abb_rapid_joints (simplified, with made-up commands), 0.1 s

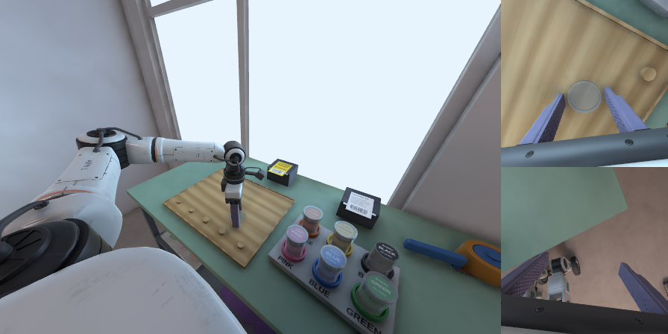R joints 152 78 -120 111 -67 114 -120, 330 -400 273, 0 0 -100, -42 -91 0, 128. L joints 96 80 -106 107 -92 80 -18, 395 423 23, 0 0 -100, -72 -70 0, 71. Torso joints 309. Base. Camera 131 66 501, 58 63 -52, 73 -68 0
T_ROB_R: MoveAbsJ [151.7,77.6,-119.8,111.2,-66.8,114.3,-119.9], v10, fine, tool0;
T_ROB_R: g_MoveTo 128.0;
T_ROB_L: MoveAbsJ [95.7,79.7,-105.8,107.1,-91.9,79.9,-18.2], v10, fine, tool0;
T_ROB_L: g_MoveTo 71.4;
Set_torso [308.6];
Set_base [0.0,0.0,0.0];

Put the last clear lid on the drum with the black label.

T_ROB_L: MoveAbsJ [95.6,79.6,-105.8,107.2,-91.9,79.8,-18.0], v10, fine, tool0;
T_ROB_L: g_MoveTo 55.4;
